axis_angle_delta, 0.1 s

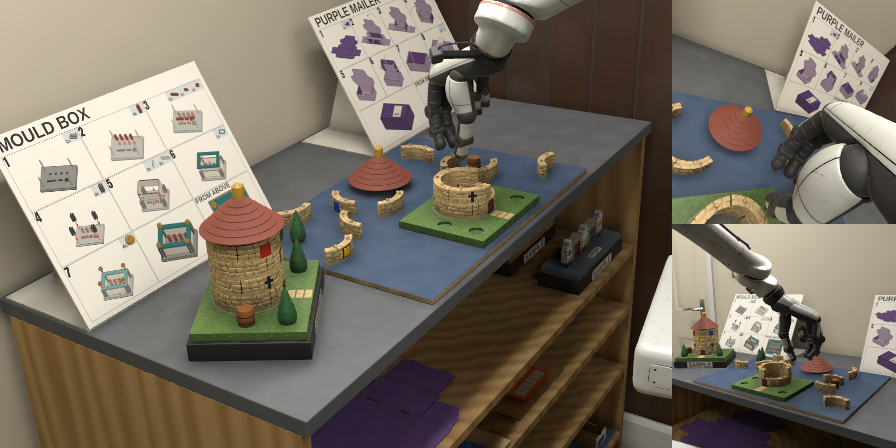R 557 -164 106, 3 -2 -100, 72 -70 3, 30, tips 21 41 177, 33 92 178, 9 92 178, -14 57 89, -31 56 80. Base. Camera 31 1316 708, 41 -80 -43, -90 -43 -6

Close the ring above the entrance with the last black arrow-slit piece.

position: 1.0 -1.9 -0.2; rotation: 0.03 -0.02 1.00 7.9; gripper: 3.0; thumb: 0.0 0.0 0.0; index: 0.0 0.0 0.0; middle: 0.0 0.0 0.0; ring: 0.0 0.0 0.2; little: 0.0 0.0 0.2
